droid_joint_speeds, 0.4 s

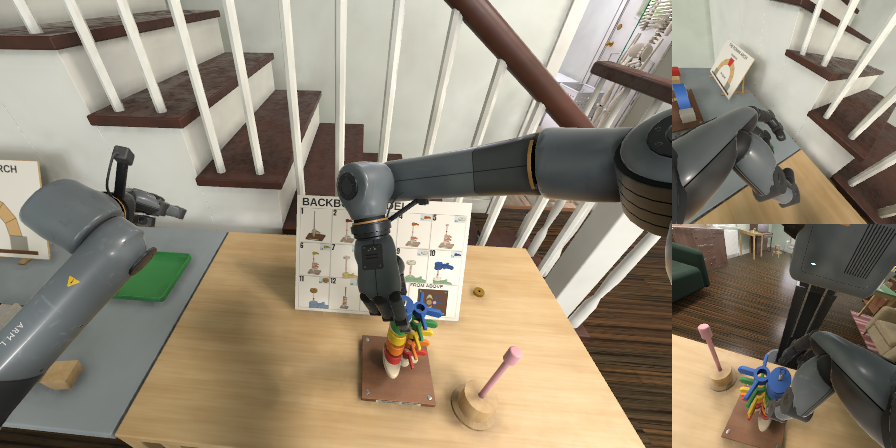R joints 105 40 -113 81 -44 96 63, 439 -92 994, 1 -38 -92, -98 16 -7, 37, tips 17 10 124, 27 82 125, 6 44 74, -13 40 66. L joints 5 53 0 130 22 -79 115, 583 354 1084, 66 -39 -64, -42 -90 11, 26, tips 17 -17 108, 27 -76 110, 6 -44 75, -13 -41 66. Torso joints 657. Base. Head 3 39. Camera 136 5 1423, 77 4 -63, 5 -100 0

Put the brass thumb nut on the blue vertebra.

[0.03, -0.04, 0.03, -0.04, 0.04, 0.05, 0.03, 0.62, 0.000, 0.000, 0.000, 0.000, 0.000, 0.000, 0.000, 0.000, 0.000, 0.000, 0.000, 0.000, 0.00, 0.00, 0.00, 0.00, 0.00, 0.00, 0.00, 0.72, 0.000, 0.000, 0.000, 0.000, 0.000, 0.000, 0.000, 0.000, 0.000, 0.000, 0.000, 0.000, 0.000, 0.000, 0.000, 0.000, 0.00, 0.00]
